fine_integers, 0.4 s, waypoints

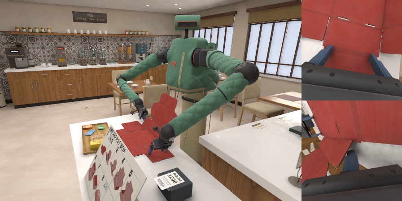R 487 -12 869, 19 78 -59, -17 -57 -81, 0. L 693 351 868, -14 -53 -83, -97 25 0, 100. Base. Camera 1375 1091 1499, -62 -73 -29, -76 64 0
48694,-1223,86932,-21852,3018,-1137,0,69310,35148,86777,16168,-20849,4859,9989,0,0,0

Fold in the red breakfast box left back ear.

53578,-360,90178,-22857,4172,-166,0,69178,35065,85462,16236,-20943,4818,10000,9,16,6
